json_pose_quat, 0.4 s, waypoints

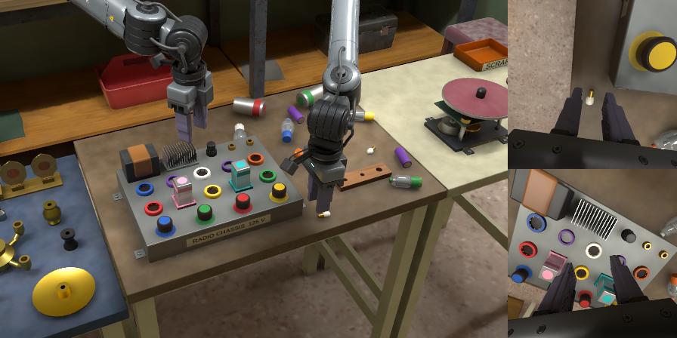R 190 -148 173, 0 0 -100, -62 79 0, 48. L 383 59 56, 0 0 -100, -100 4 0, 29. Base. Camera 1132 -442 880, -70 32 -64, 41 91 2
{"right": {"position": [0.190, -0.148, 0.173], "rotation": [0.002, -0.326, 0.945, 0.001], "gripper": 0.048}, "left": {"position": [0.383, 0.059, 0.056], "rotation": [0.002, 0.691, -0.723, -0.001], "gripper": 0.029}, "base": [0.000, 0.000, 0.000]}

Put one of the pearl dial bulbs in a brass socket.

{"left": {"position": [0.384, 0.059, 0.014], "rotation": [-0.002, 0.706, -0.708, -0.001]}}
